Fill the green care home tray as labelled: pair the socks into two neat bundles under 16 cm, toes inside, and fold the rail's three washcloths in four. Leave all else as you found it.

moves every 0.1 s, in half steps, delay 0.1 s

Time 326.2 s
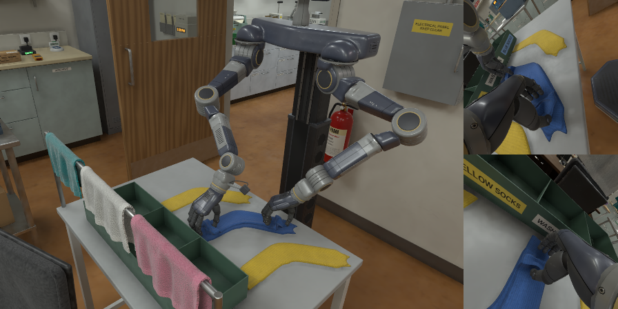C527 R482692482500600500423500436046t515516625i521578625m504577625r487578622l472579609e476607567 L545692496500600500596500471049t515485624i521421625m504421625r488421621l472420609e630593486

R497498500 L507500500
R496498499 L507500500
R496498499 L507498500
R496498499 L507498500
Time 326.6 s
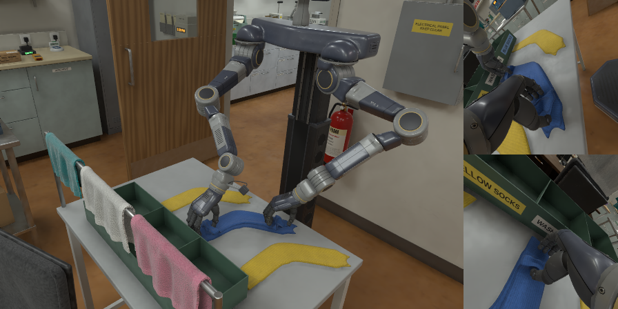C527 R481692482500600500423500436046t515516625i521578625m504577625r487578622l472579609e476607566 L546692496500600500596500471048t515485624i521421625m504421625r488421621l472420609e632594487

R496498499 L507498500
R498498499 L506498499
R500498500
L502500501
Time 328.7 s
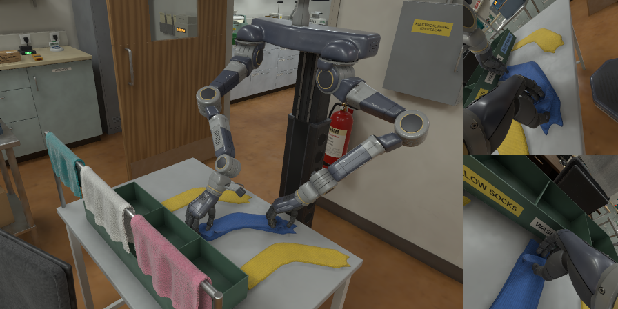C527 R478692480500600500423500436020t516530624i521565625m504565625r487562622l472565609e478607565 L547694495500600500596500471035t515477624i521428626m504428625r488430622l472428609e633596490

R494500498t501514496i500492498m500495499 L498502503t500496500i500506500m500504500r500505500l500505500
R494500498t500501500i500501500m500500501 L498502503t500495500i500506500m500504501r500505500l501505500
R494498498t500505499i500499500m500499500 L498502503t500495500i500506500m500504501r500505500l501506500
R494498498t500511497i500496499m500497499r500499500l501498500 L498502503t500495500i500507500m500505500r500505500l500506500
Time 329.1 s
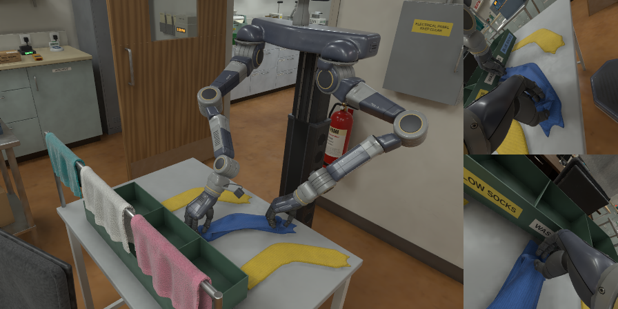C527 R477693478500600500423500436011t516535623i521561624m504562625r487560622l472562609e479607565 L546693495500600500596500471025t515472625i521432626m504433625r488436622l472434609e632596489

R494498498t501515495i499492498m500495498 Lt500495500i500507500m500506500r500505500l500505500
R494498498t499496501i500504501m500501500l501500500 L499502504t500495500i500508499m500506500r500505500l500505500
R495498496t499487504i500505502m500503501r500503500l500504500 L498502503t499495500i500508499m500505500r500505500l500506500
R495498496m500503502 L498502503t499495500i500507500m500505500r500505500l500506500
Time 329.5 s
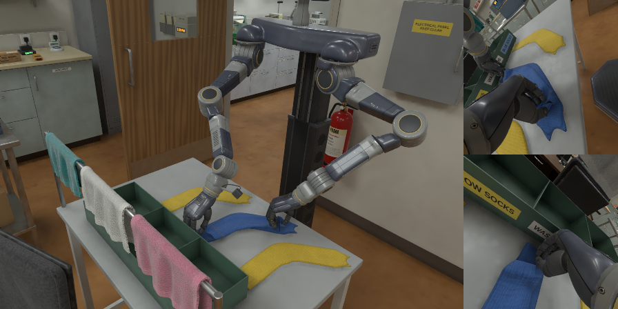C527 R476693477500600500423500436004t516541622i521560624m504560624r487559622l473561609e479607564 L546693496500600500596500471012t516467625i521440626m504440625r488442622l472441609e632596488

R496498499m500501501r500503500 L498502503t500495500i500506500m500505500r500505500l500506500
R497498500 Lt500494500i500507500m500505500r500505500l500506500
Rm500502500 Lt500494500i500508499m500505500r500506500
Lt500491499i500508498m500506500r500506500
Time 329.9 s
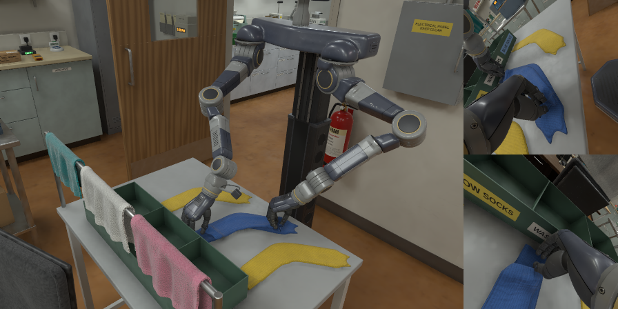C527 R475692477500600500423500436014t515532624i521562625m504560625r487562622l473564609e480607564 L545693496500600500596500471003t515463626i521446627m504445626r488448622l472449610e631596487

Rm500503501 Lt500495499i500504499m500506500
Lm500507499
Rm500504501 Lt501484495i499509497m500503498
Lt502476491i498513495m501505496
Lt503470488i498516493m501506495
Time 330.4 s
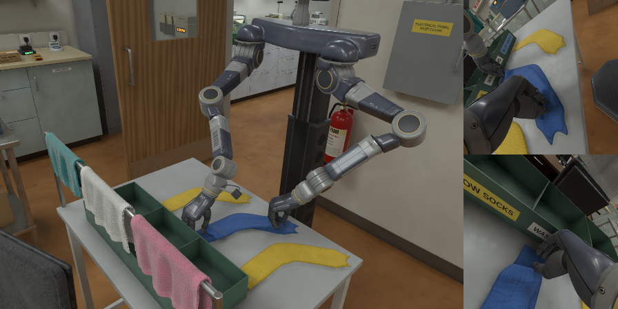C527 R475693477500600500423500436014t515532624i521562625m504561625r487562622l473564609e480607564 L545693496500600500596500471000t515464626i522448626m504449626r487453622l472451609e631596487

R499498502500500500500m500504501 L500502503m501507496
hold
Li493512495
hold
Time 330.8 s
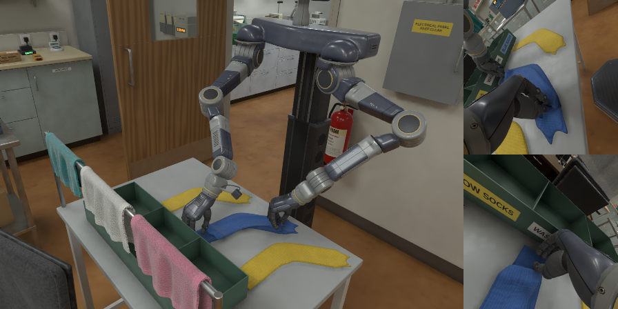C527 R475693477500600500423500436015t515532624i521562625m504562625r487562622l473564609e480607564 L545694496500600500596500471000t514462626i526452625m505448626r487453622l472451609e631596487

hold
Li500515494
hold
R497496500t500493500i500507500m500511500r500507500l500507500
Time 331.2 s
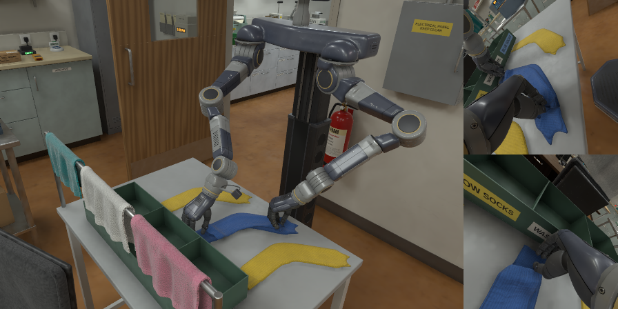C527 R475693477500600500423500436015t515532624i521562625m504562625r487562622l473564609e480607564 L545693496500600500596500471000t512462626i521450626m504448626r487453622l472451609e631595487

R496488502t500491500i500509500m500514499r500509500l500509500 Li498514494
R496474502t500493500m501514499r500507500
R498454503m501511500
R500440507
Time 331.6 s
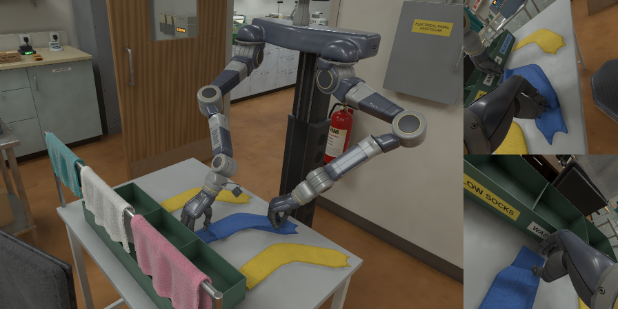C527 R475689477500600500423500436033t515524624i521570625m504573624r487571622l472573609e479606564 L545693496500600500596500471000t512462626i521450625m504448626r487453622l472451609e631595487

R499432514
R500432527m499500500
R497434548m499494500
R492440564m499493500
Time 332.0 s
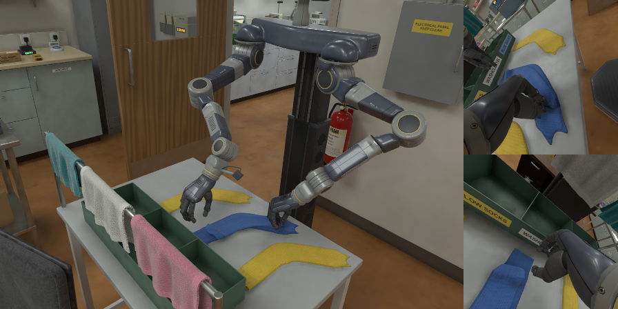C527 R475675481500600500423500436036t515523624i521570625m504577625r487571622l472573609e470600567 L545693496500600500596500471000t512462626i521450625m504448626r487453622l472451609e631595487

R486448572
R483458572e448488559
R480468570500498500500
R475476566500496500500
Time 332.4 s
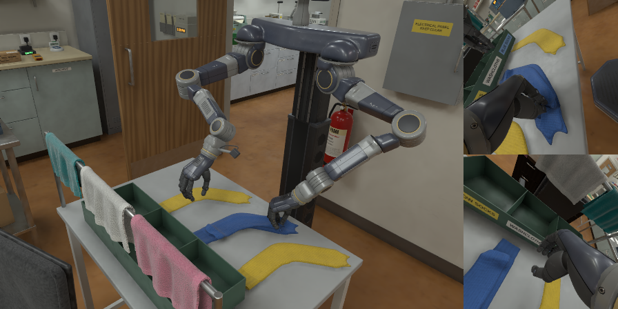C527 R472665495500600499423500436033t515523624i521570625m504571625r487571622l472573609e457595579 L545693496500600500596500471000t512462626i521450625m504448626r487453622l472451609e631595487

R470480567501496498500
R466484569501496498500
R463488572502494501500
R461488568502494501500
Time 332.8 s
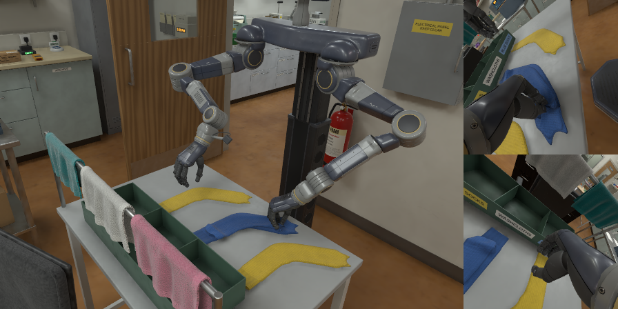C527 R465661510500600499425500433033t515523624i521570625m504571625r487571622l472573609e448592593 L545693496500600500596500471000t512462626i521450625m504448626r487453622l472451609e631595487

R463492560e479494572
R468496549501498498500
R479498534
R488498519500498500500
